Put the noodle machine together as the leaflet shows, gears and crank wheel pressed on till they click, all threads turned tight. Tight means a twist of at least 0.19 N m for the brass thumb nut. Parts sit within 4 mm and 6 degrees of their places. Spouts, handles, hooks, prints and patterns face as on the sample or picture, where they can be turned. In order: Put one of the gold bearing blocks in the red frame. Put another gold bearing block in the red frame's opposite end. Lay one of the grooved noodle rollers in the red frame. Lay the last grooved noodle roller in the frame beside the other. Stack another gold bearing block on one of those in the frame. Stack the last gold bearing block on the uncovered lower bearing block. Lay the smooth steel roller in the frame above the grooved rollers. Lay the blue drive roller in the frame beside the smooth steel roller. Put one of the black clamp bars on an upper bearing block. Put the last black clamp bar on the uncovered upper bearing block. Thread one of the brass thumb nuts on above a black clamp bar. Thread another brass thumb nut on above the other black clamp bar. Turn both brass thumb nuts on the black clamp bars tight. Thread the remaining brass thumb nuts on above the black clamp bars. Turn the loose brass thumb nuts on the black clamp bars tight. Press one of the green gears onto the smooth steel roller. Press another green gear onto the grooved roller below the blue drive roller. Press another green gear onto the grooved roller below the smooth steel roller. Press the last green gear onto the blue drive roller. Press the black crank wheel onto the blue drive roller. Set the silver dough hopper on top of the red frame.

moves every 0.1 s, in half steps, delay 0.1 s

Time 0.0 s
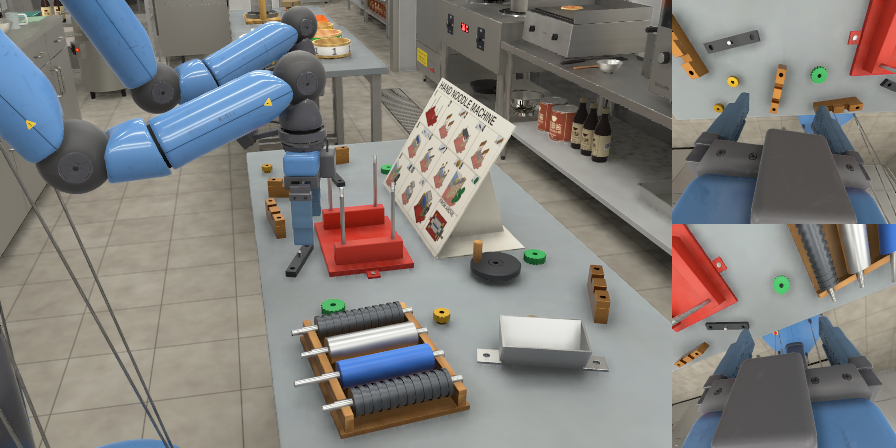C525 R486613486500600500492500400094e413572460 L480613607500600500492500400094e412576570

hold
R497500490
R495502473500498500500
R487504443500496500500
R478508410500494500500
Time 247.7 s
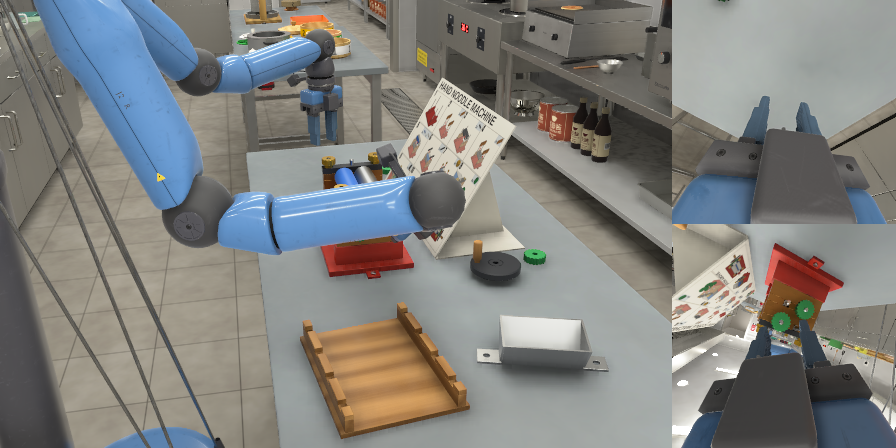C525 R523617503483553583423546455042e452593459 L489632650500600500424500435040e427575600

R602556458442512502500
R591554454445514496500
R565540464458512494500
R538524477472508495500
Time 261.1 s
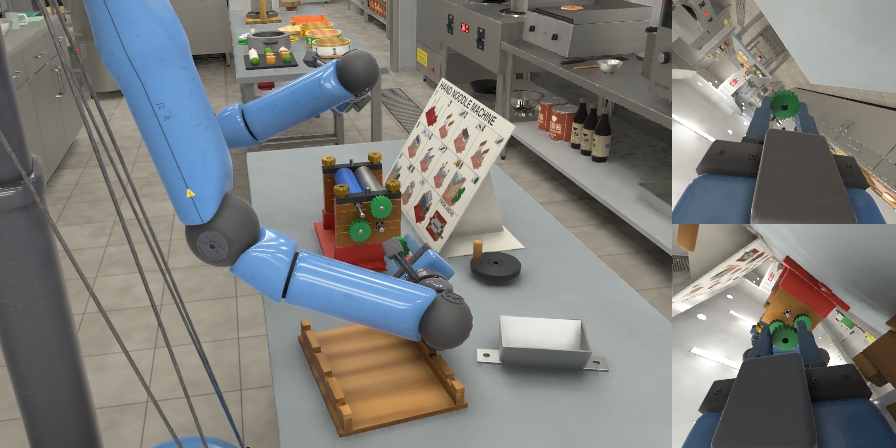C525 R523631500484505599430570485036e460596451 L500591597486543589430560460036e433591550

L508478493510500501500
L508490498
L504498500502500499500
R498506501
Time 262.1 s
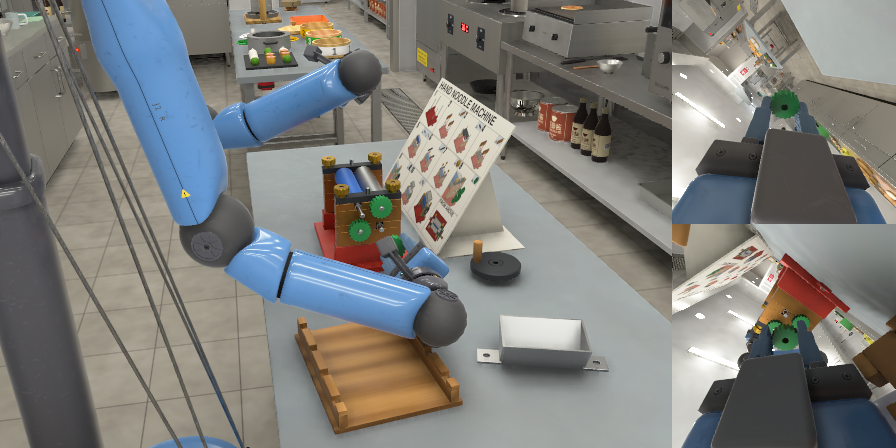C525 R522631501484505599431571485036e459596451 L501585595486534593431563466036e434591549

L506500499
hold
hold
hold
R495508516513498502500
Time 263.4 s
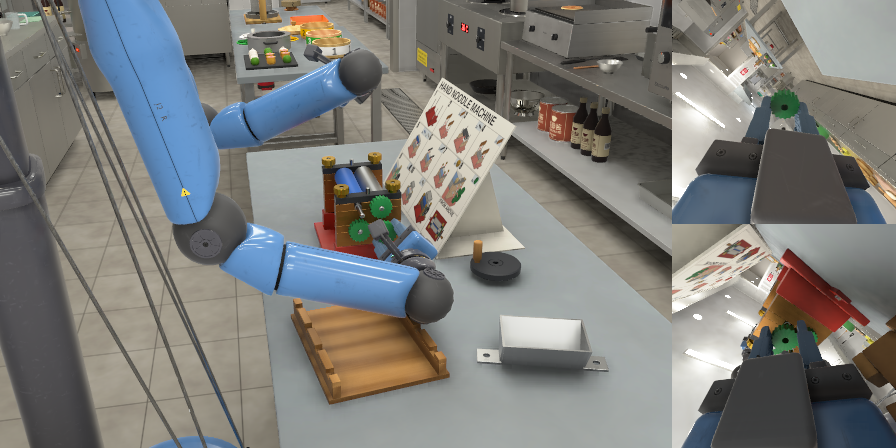C525 R519631516483505598431571485036e456597454 L501585595486534593431563466036e435591549

R489514526
R490514528
R489514534
R487514535
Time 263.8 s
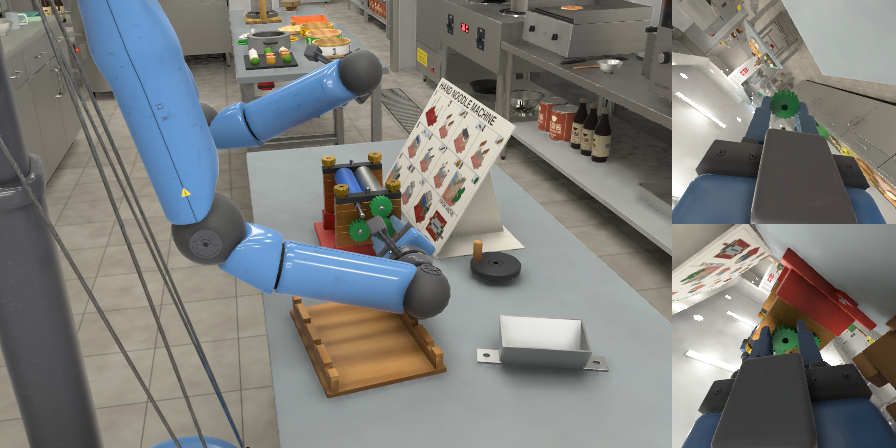C525 R519631518484505599431570485036e456597455 L501585594486534593431563466036e435591549

hold
hold
R490514519 L504506511
R492514507
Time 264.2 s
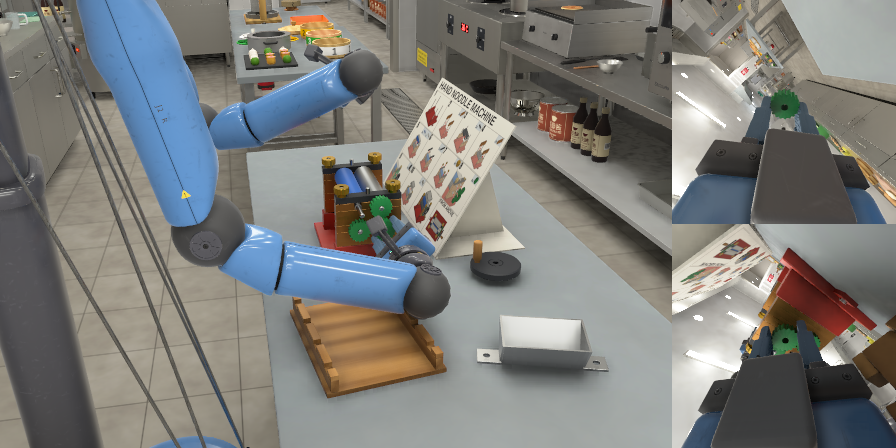C525 R519631518484505599431570485036e456597455 L501585594486534593430563466036e435591549

R494514489
R499514473
R501514456
R503514443
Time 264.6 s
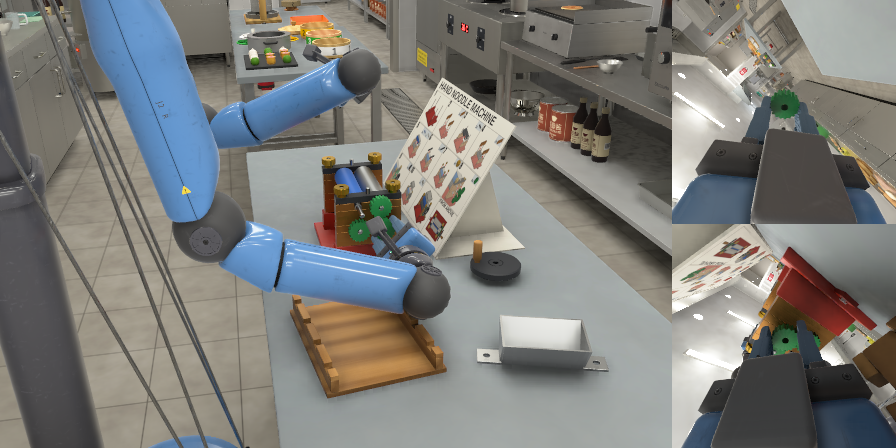C525 R519631518484505599431571485036e456597455 L500586597485535593431563465036e434591550

R503514448
R504516452
R503516460
R501516465518496504500
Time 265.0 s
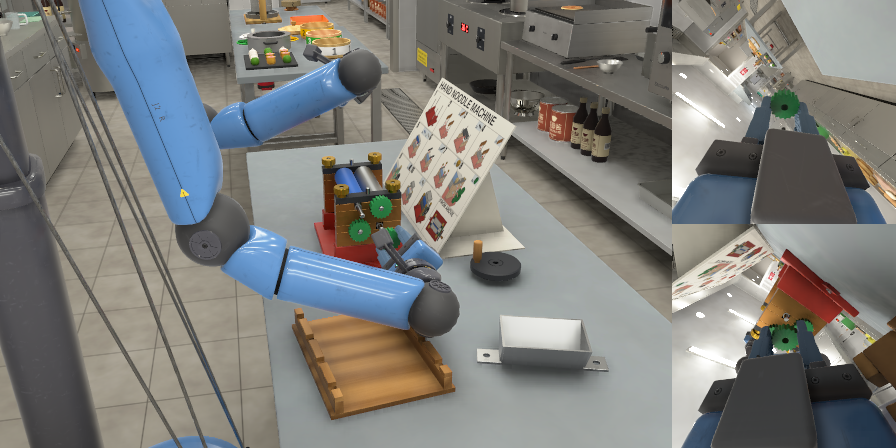C525 R521630506484504599431571486036e458596452 L501585595486534593431563466036e435591549

R502516474
hold
hold
hold
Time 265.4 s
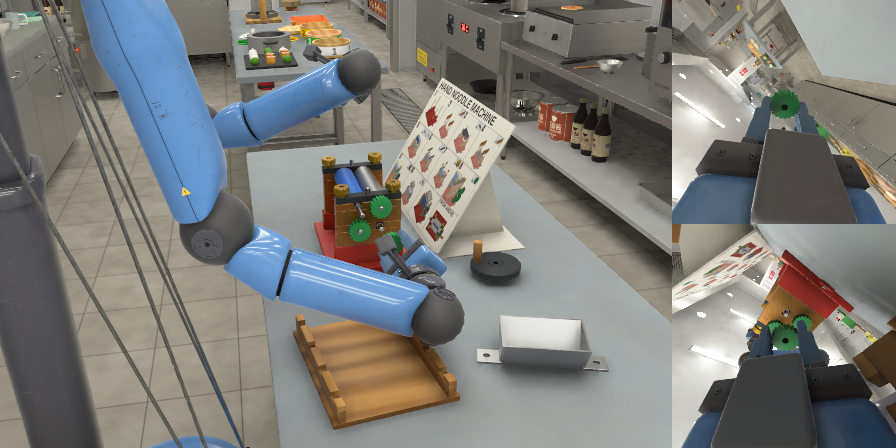C525 R521630503484503599430570486036e459596452 L501585596486535593431563466036e435591549

R499518489517498502500
hold
hold
hold
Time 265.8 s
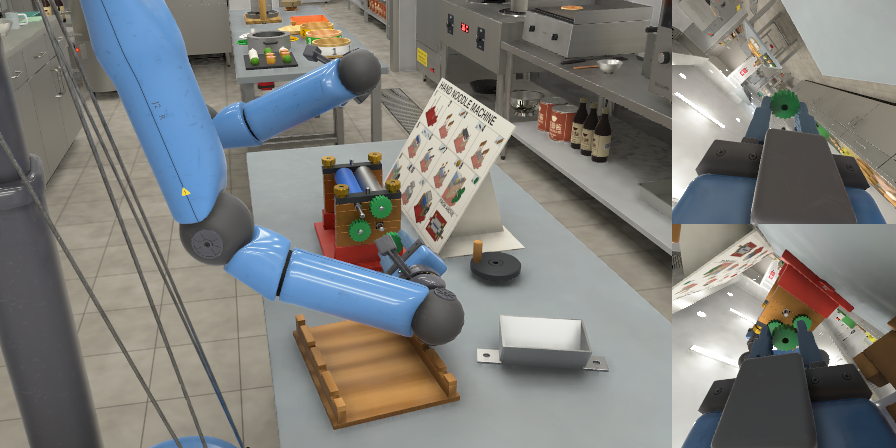C525 R521630503484503599430570486036e459596451 L501585596486535593431563466036e435591549

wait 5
R495520503
R493522520
R488522541523498504500
R483522560
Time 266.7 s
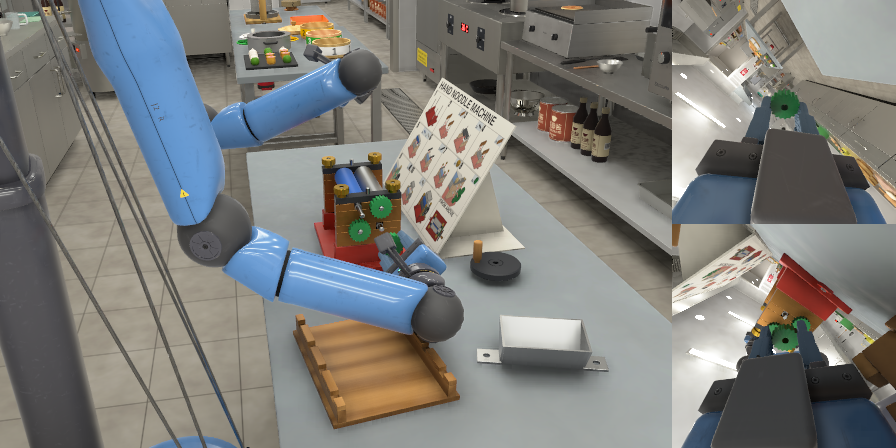C525 R521631505484505599430570485036e458596452 L501585594486534593431563466036e435591549

R506504503500500500500 B500500500
R508502502502502504500
R506504499499500507500
R499502498
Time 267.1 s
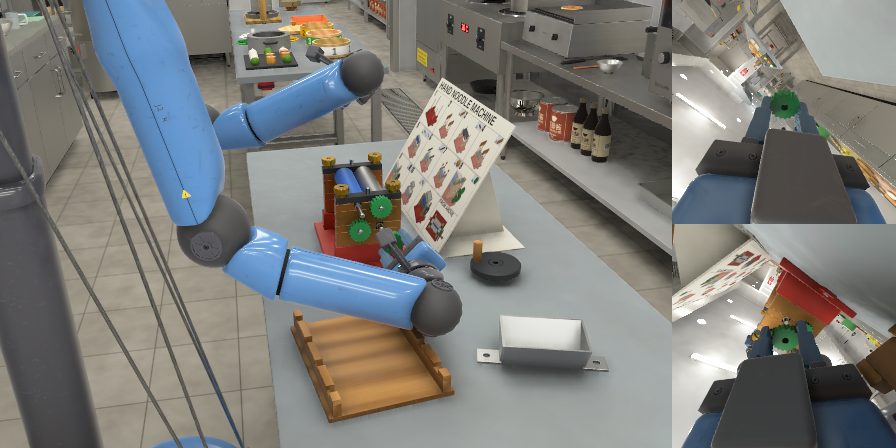C525 R522632507484507599428567484036e457597452 L502586595486534593430563466036e435591549

hold
hold
R498490501
R502476499
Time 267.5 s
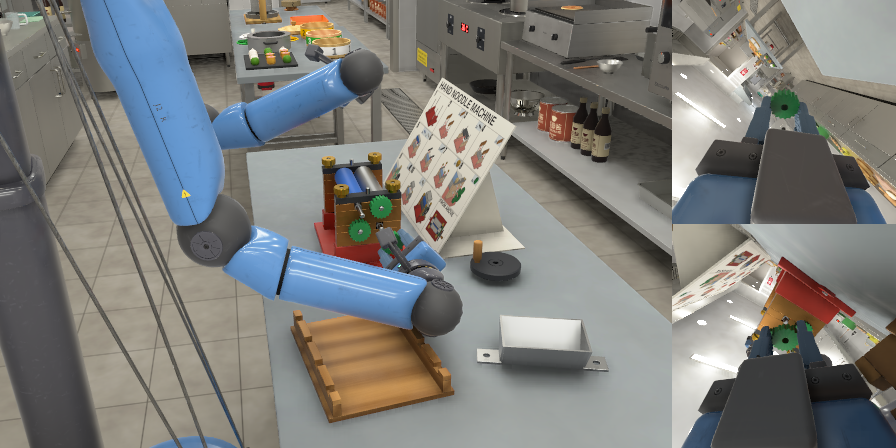C525 R521631507484507598428567483036e458597452 L502585595486534593430563466036e435591549

R506464494491500496500
R511460487476500490500
R516480480459498484500
R523512471446496480500
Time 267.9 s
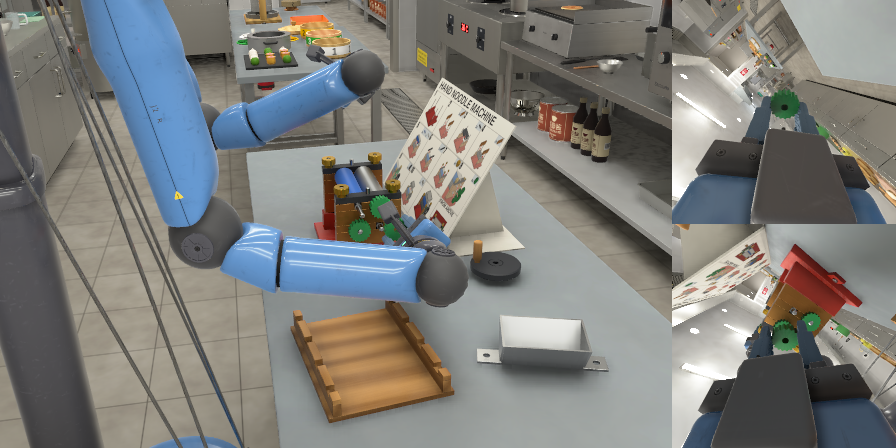C525 R524624505484521597431568474036e454597452 L502586595486534593430563466036e435591549

R530534468437494477500
R533540464435494477500
R533538461435492477500
R532536459434490479500
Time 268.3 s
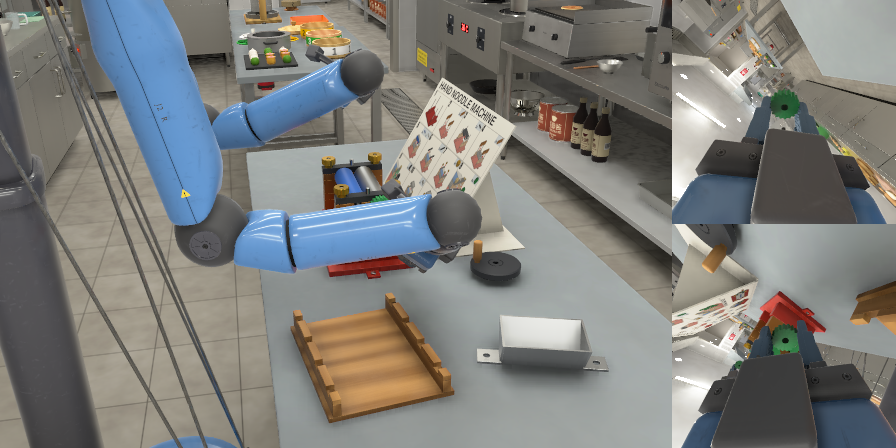C525 R530631497488565575444558441036e456597453 L502586595486534593430563466036e435591549

R531536458432488480500
R531532456433488482500
R531532456434488484500
R531532458437488485500 L500500500
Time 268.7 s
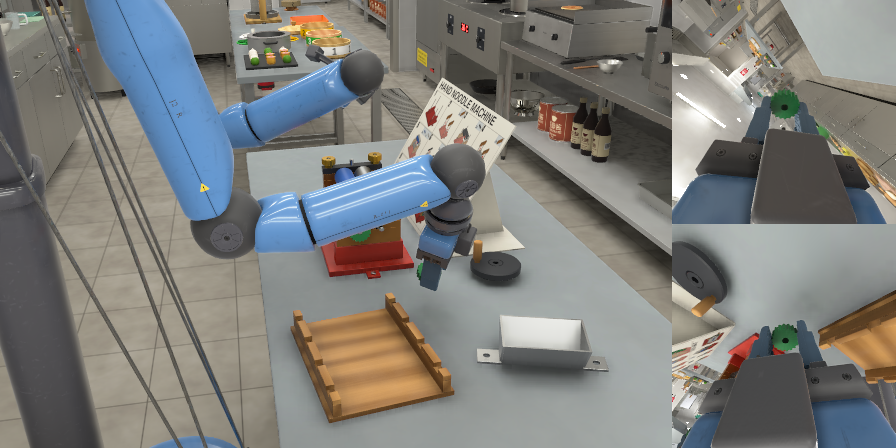C525 R537638488495594534457528414036e461596456 L502586595486534593430563466036e435591549

R525530466449490489500
R516526475465494494500
R507518487482496496500
R502508495
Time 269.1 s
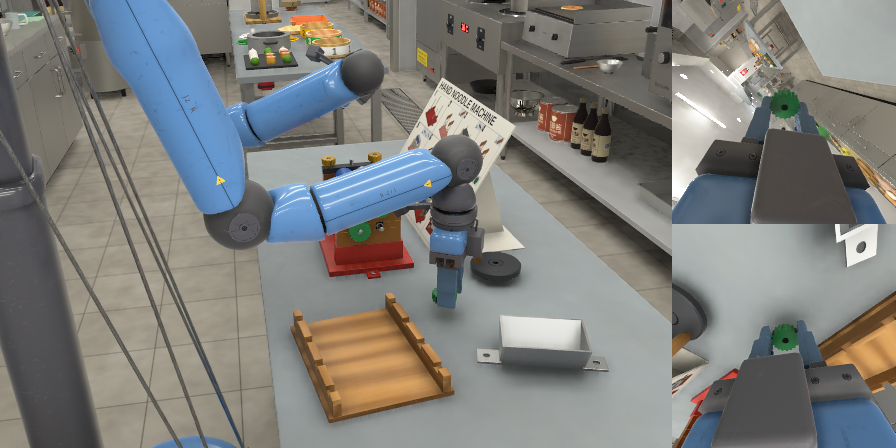C525 R542645481500600500464500407036e465594460 L502586595486534593430563466036e435591549

R499500498499500498500
hold
hold
hold
R500514500
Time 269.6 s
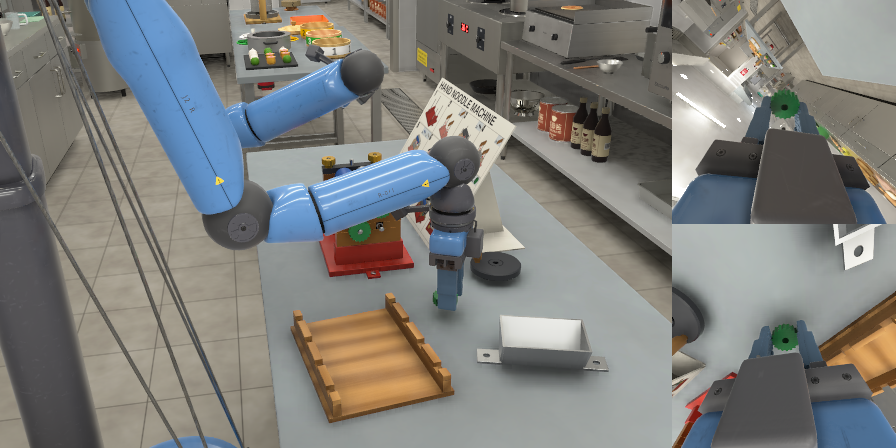C525 R542645481501600499465500406036e464594460 L502585595486534593430563466036e435591549

R500526500
R500524500
R500518500
hold
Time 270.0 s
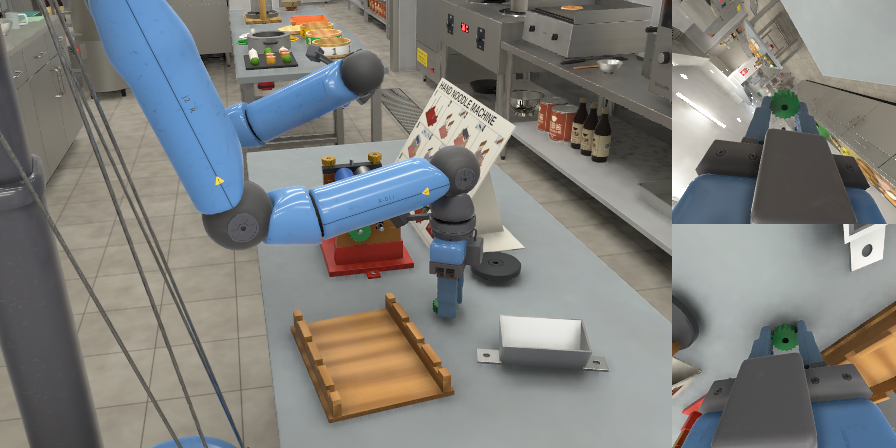C525 R542649481501600499465500406036e464595460 L502586595486534593430563466036e435591549

hold
hold
R500500500500500500512
hold
hold
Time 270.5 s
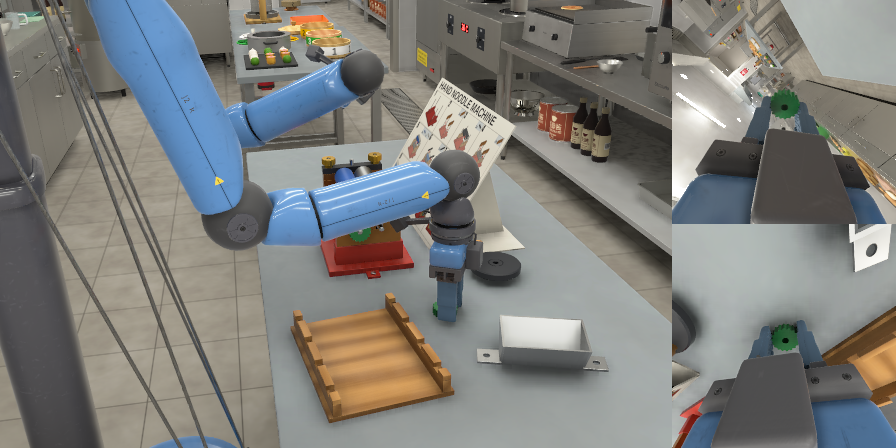C525 R542650481501600499465500406036e464595460 L502586595486534593430563466036e435591549

hold
hold
hold
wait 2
R500498500496500493500
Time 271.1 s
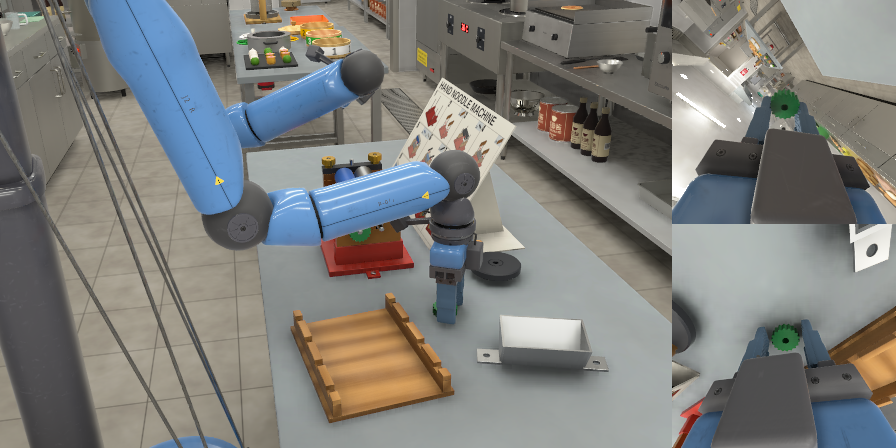C525 R542650481501600499465500406048e464595460 L502586595486534593430563466036e435591549

R500498500493500483500
R500498500491498475500
R500496500489498472500
R500496500490500474500
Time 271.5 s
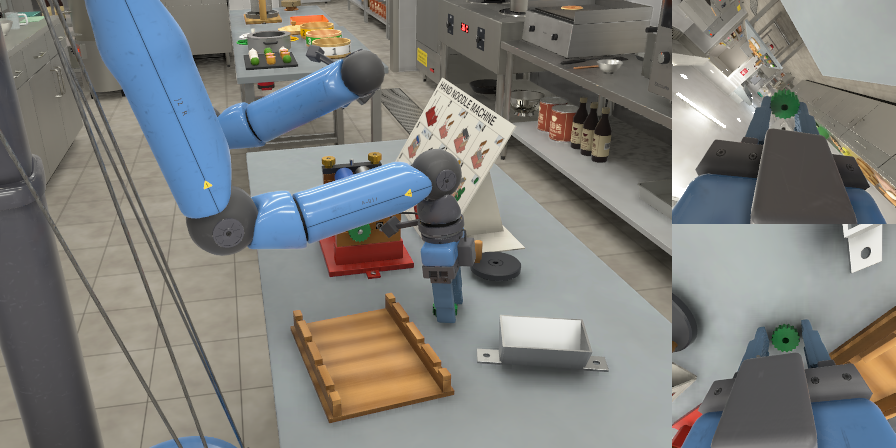C525 R542650481515599494465499406048e459596460 L502586595486534593430563466036e435591549

R500496500493500479500
R500498500496500489500
hold
hold
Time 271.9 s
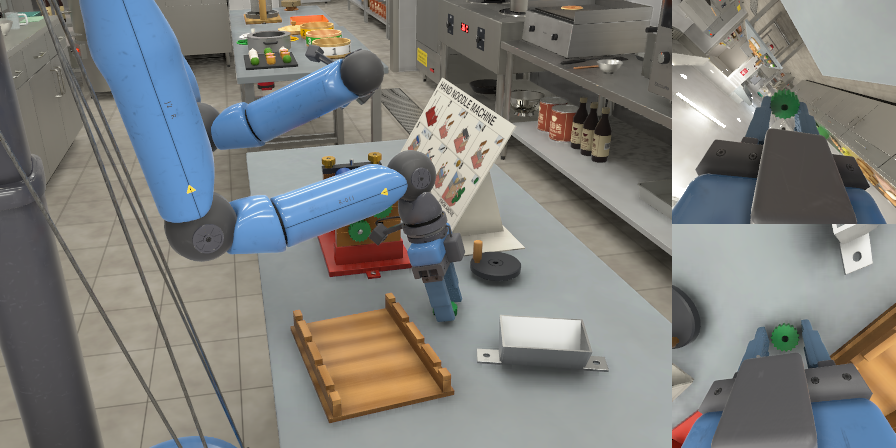C525 R542649481527596489465499406048e452597458 L502586595486534593430563466036e435591549

R500500500500500500460
R500500500500500500460
R500498500500500500460
R500498500
hold
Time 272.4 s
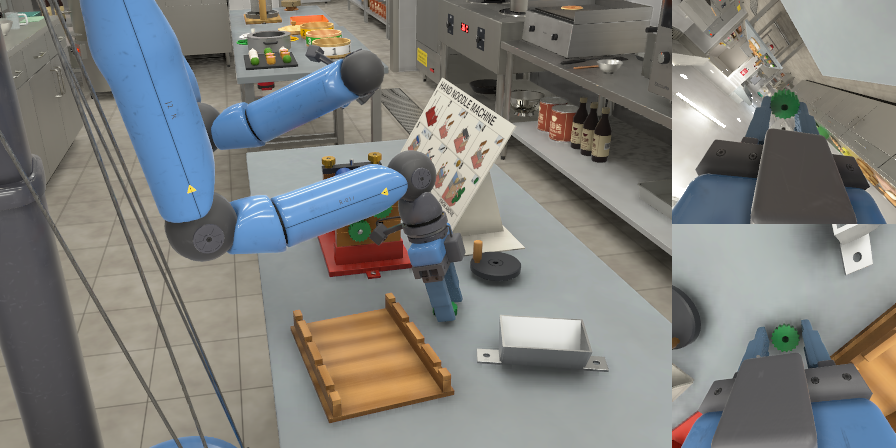C525 R542649481527596489465499406044e452597458 L502586595486534593430563466036e435591549

R500500500500500500463
hold
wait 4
R499484498
R498468501504500500500
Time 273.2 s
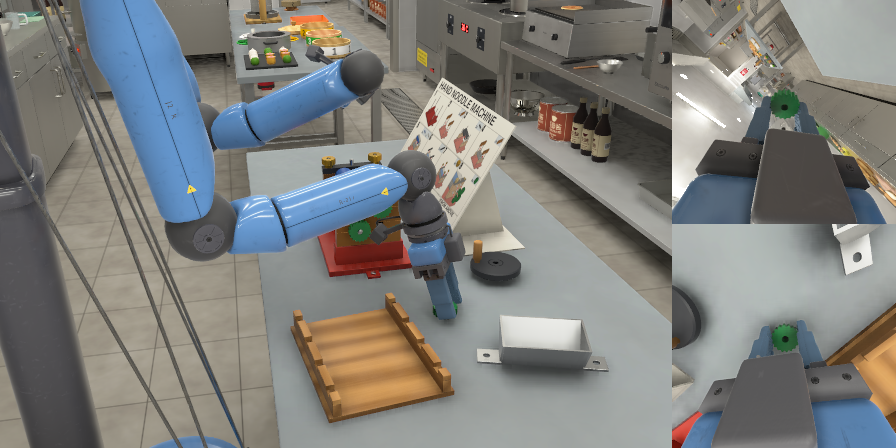C525 R542649481527596489465499406036e452597458 L502586595486534593430563466036e435591549

R498464505526504502500
R497468511549508505500
R494474515559510508500
R491476521565512510500
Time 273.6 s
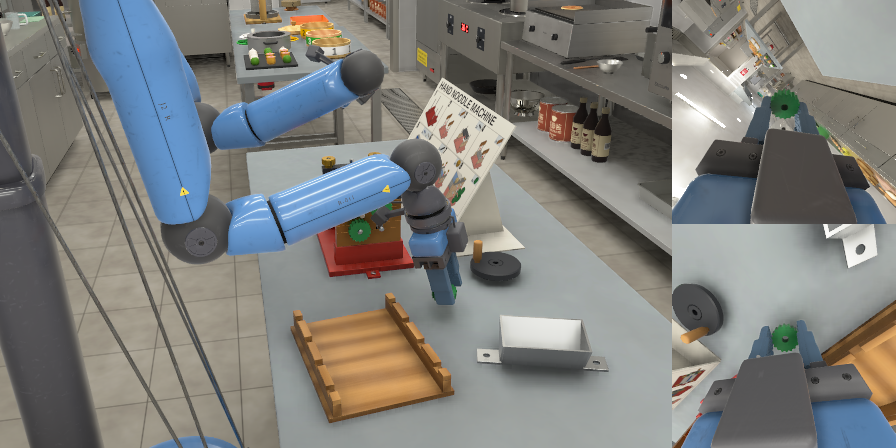C525 R542641483525596512461521410036e451598456 L502586595486534593430563466036e435591549

R484472529567512514500
R475462537568510515500
R459454550566508516500
R446450559565506519500
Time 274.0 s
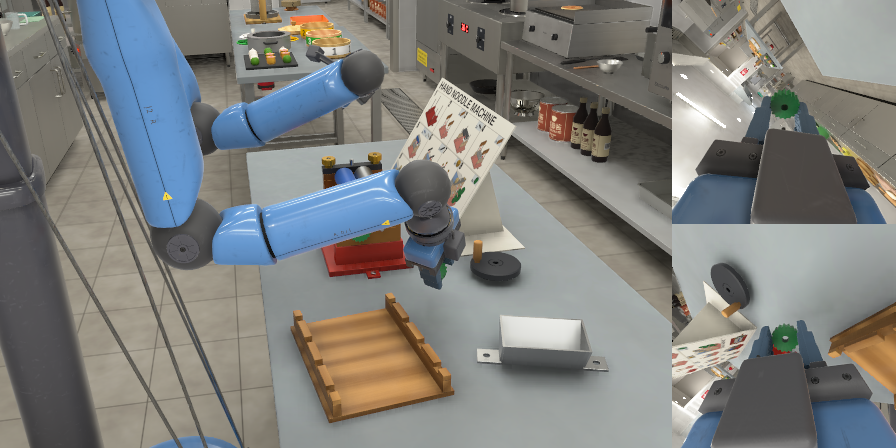C525 R537634490518581556450557434036e448598454 L502586595486534593430563466036e435591549

R445464558566504521500
R450482550564502522500
R459500538556500519500
R470512528546498518500
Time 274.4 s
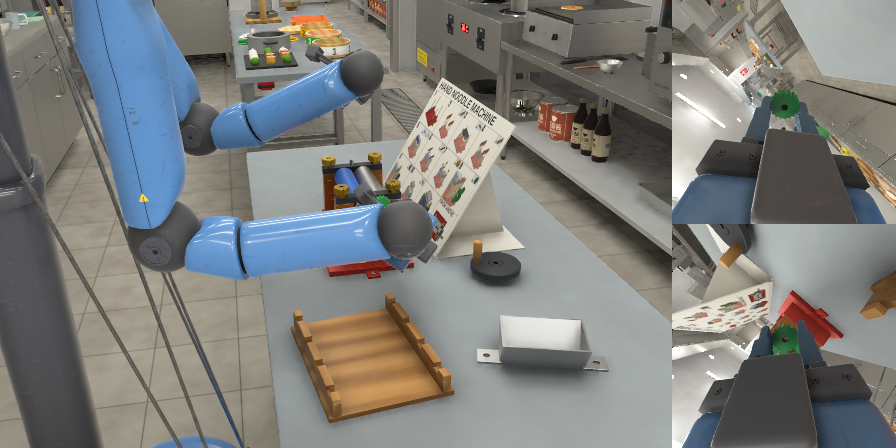C525 R526628501510548587438572467036e441598453 L502586595486534593430563466036e435591549

R478516521537498514500
R484514516529498511500
R488510511520498507500
R493506508511500503500
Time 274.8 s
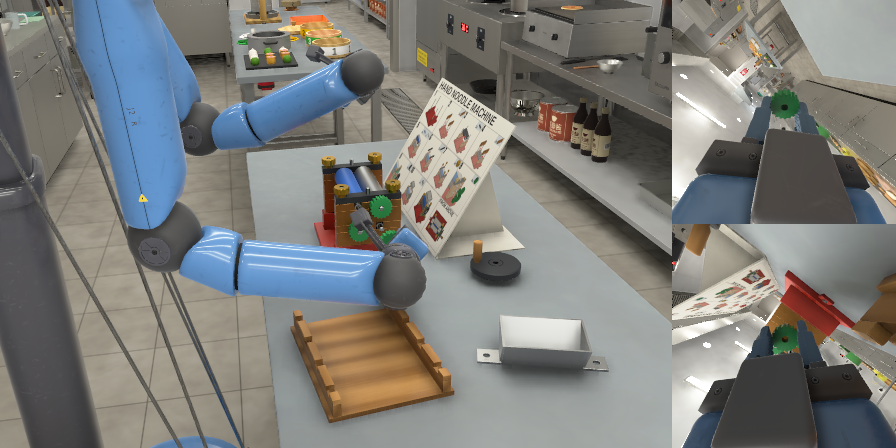C525 R521632506505524597431571486036e440598453 L502586595486534593430563466036e435591549

R496502505504500503500
hold
hold
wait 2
R500500500
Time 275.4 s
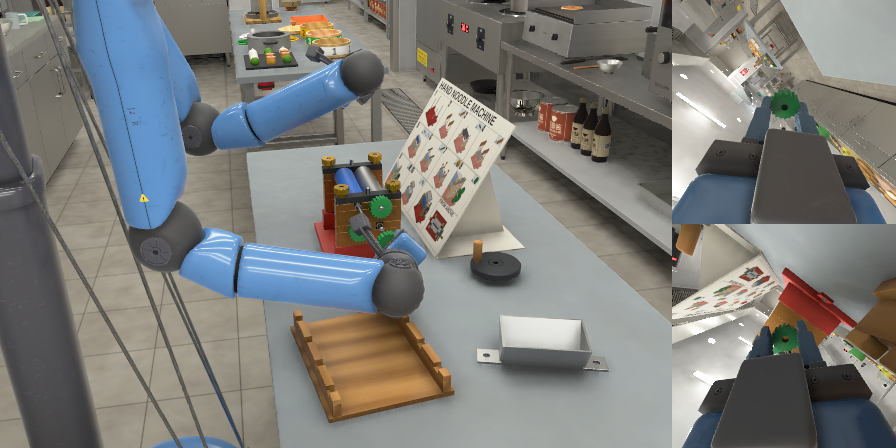C525 R521632507505521598430571488036e441598453 L502586595486534593430563466036e435591549

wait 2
R497498515
R495498532
R493498541500498500500
R492500539
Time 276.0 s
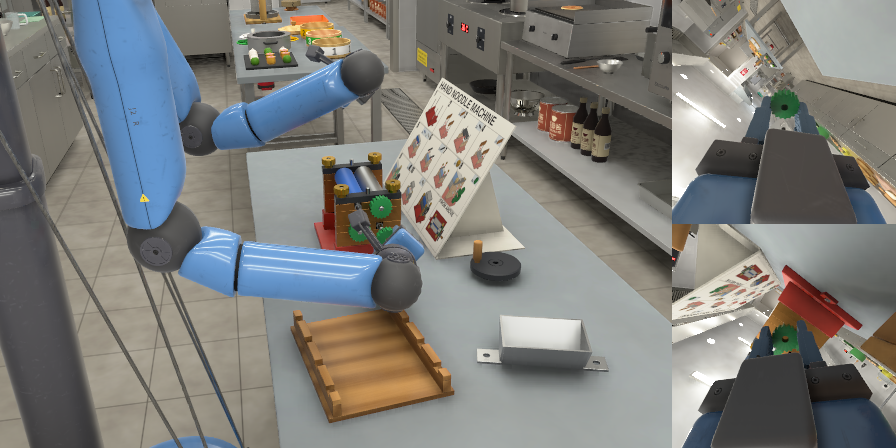C525 R520632511504521598430571488036e440598453 L502586595486534593430563466036e435591549

R494500531
R495500521
R496498518
R496498518
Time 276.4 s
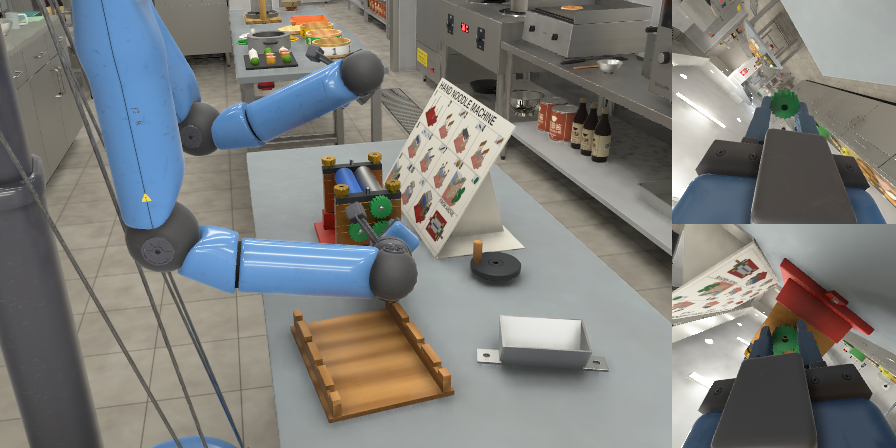C525 R519632518504521598430571487036e440598453 L502586595486534593430563466036e435591549

R495500521
R495500521
R498500513
R498498508
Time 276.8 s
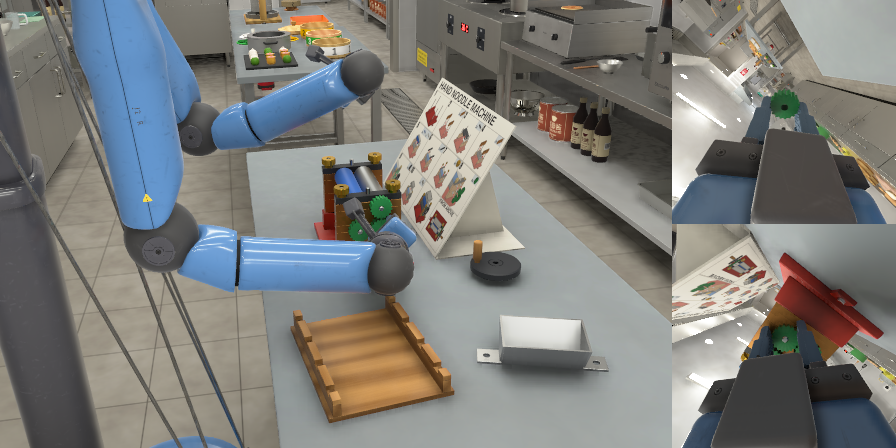C525 R518632521504521598430571487036e439598453 L502586595486534593430563466036e435591549

hold
hold
R498500513
R496500518
R496500525
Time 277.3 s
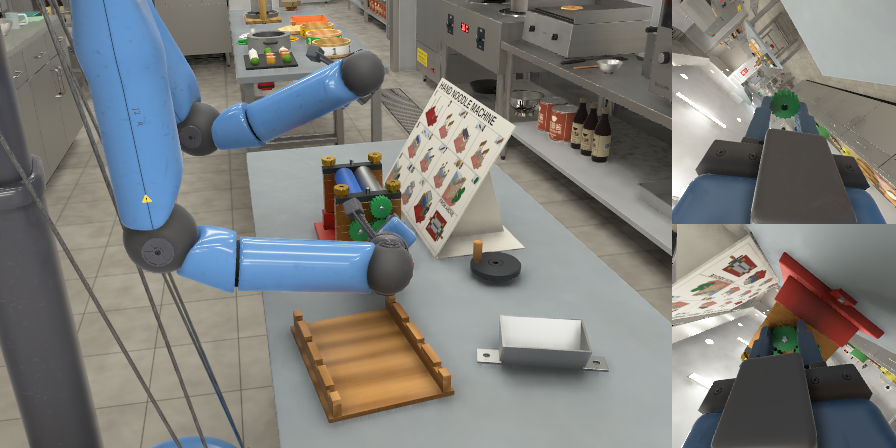C525 R518632521504521598430571488036e439598453 L502585594486534593430563466036e435591549

R495500532
R493500538
R493500541
hold
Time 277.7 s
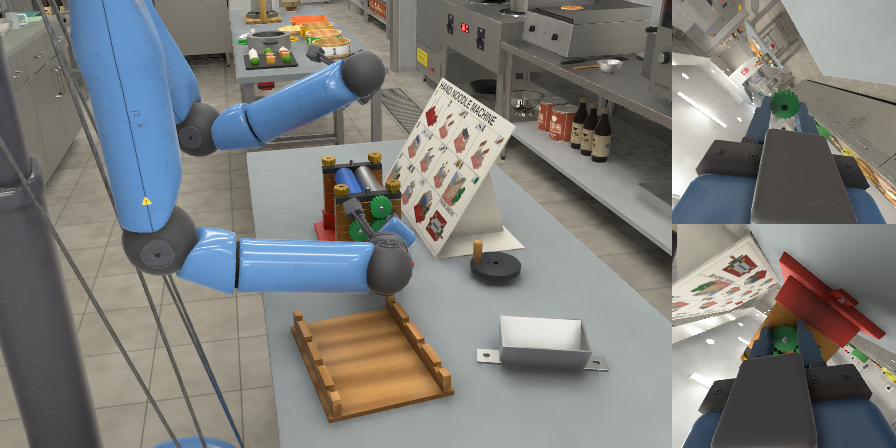C525 R518632522505521598430571488037e439598453 L502585593486534593430563466036e435591548

hold
R495500528
R496500523
R496500518
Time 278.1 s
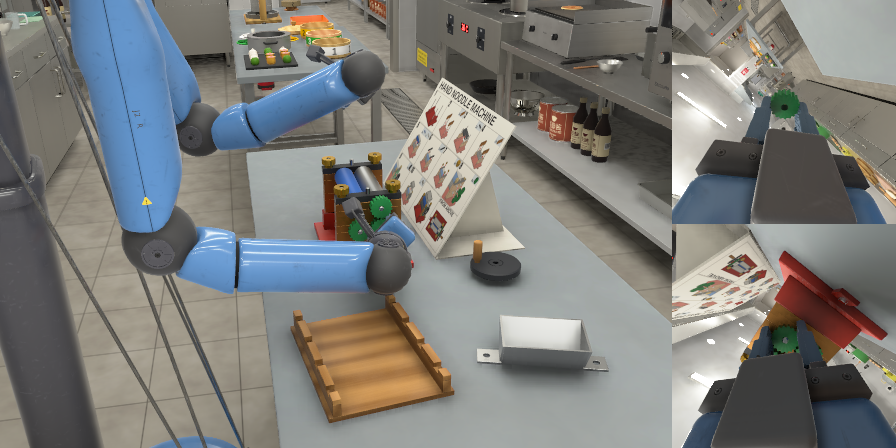C525 R518632522505521598430571489036e439598453 L502585593486534593430563466036e435591549

R496500514
R496500514
hold
hold
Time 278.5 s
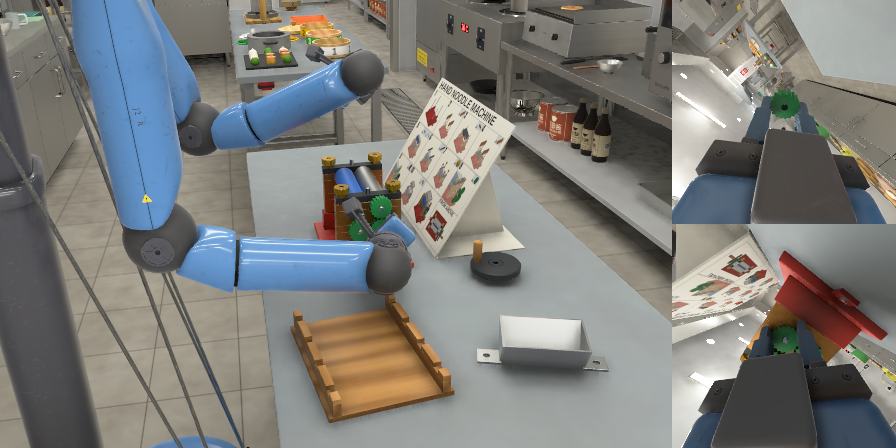C525 R518632522505521598430571488036e439598453 L502585595486534593430563466036e435591549

R498500508
R498500501
R501500497
R501500493
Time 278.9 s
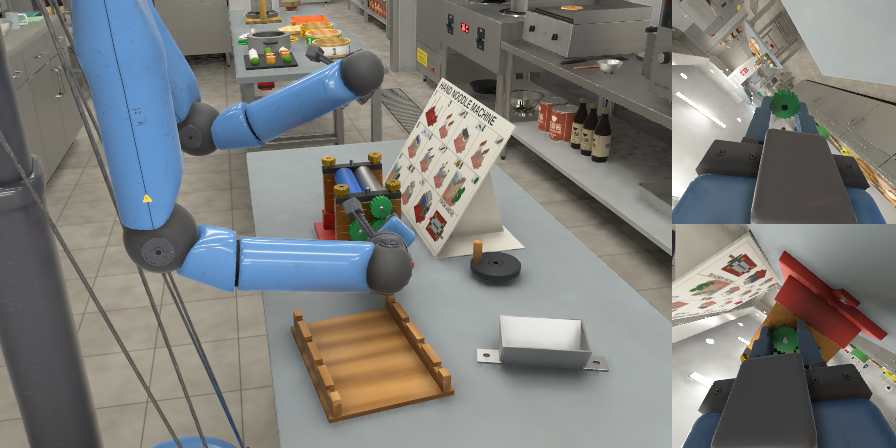C525 R518632522505521598430571488036e439598453 L502586595486534593430563466036e435591549

hold
R501500493
hold
hold
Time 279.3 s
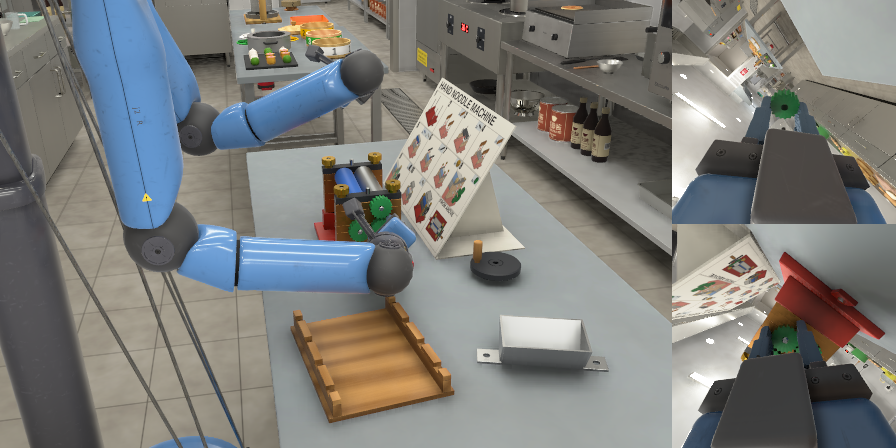C525 R518632521504521598430571488036e439598453 L502586595486534593430563466036e435591549

hold
R499500494497498499510
R499500494497500499506
hold
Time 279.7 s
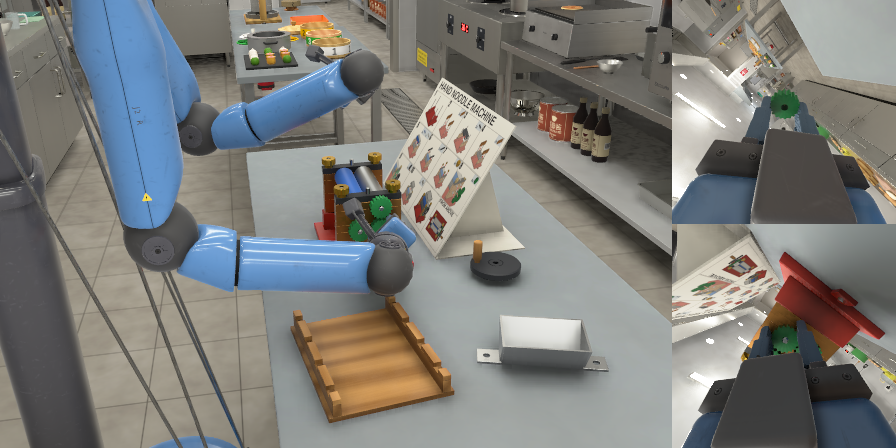C525 R518632521505521598430571488036e439598453 L502586595486534593430563466036e435591549

R502500495
hold
R501498497500498500500
hold
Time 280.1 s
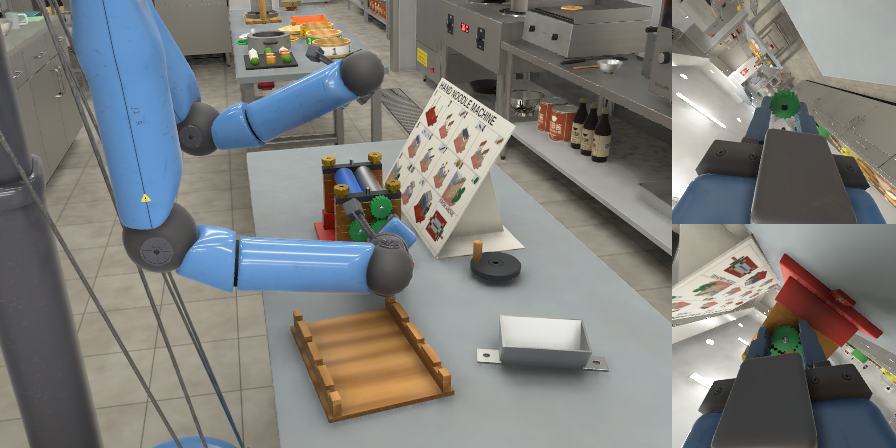C525 R518632520505522598430571488042e439598453 L502586595486534593430563466036e435591549

hold
hold
hold
R498500501
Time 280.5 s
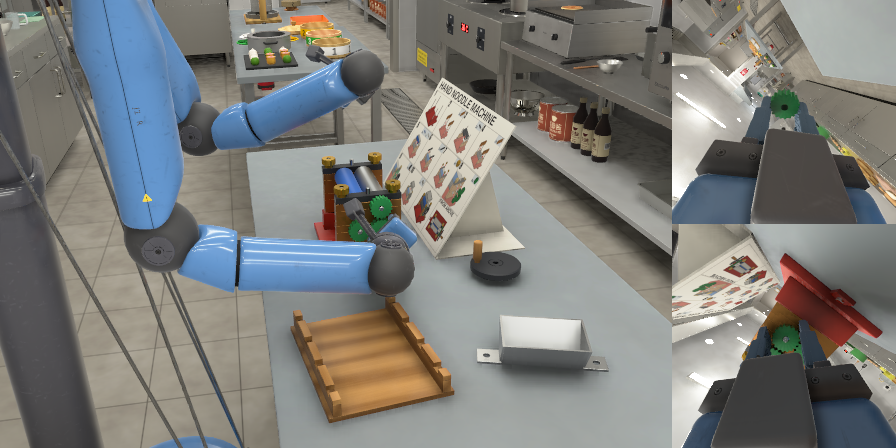C525 R518632520504521598430571487042e439598453 L502586595486534593430563466036e435591549

hold
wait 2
R500500484
R506498465499500498497
R518492449496498489500
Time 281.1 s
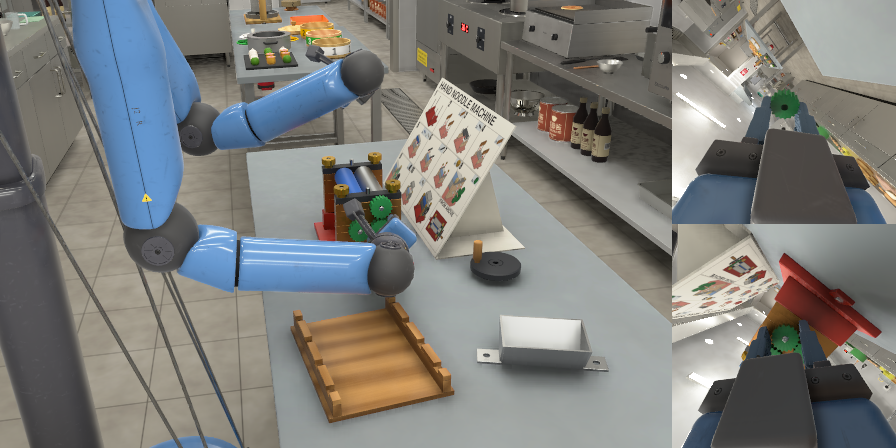C525 R518632519504521598430571487042e439598453 L502586595486534593430563466036e435591549

R527484446490494478500
R533476468483490461500
R537472496477486446500
R536476508474480441500
